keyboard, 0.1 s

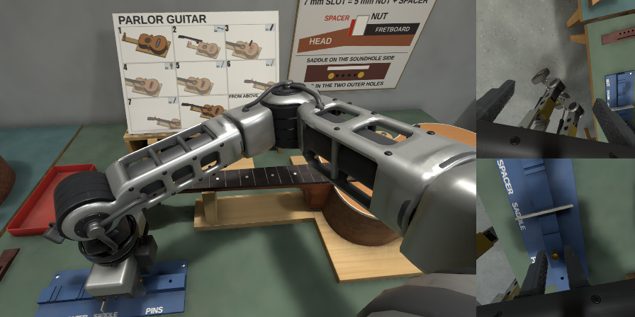R -169 420 164, 0 100 0, -9 0 100, 24. L -399 247 -50, 1 100 0, 34 0 94, 110. Base. Head -30 41. Camera 1280, 0 66 75, 100 0 0

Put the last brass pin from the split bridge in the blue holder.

-
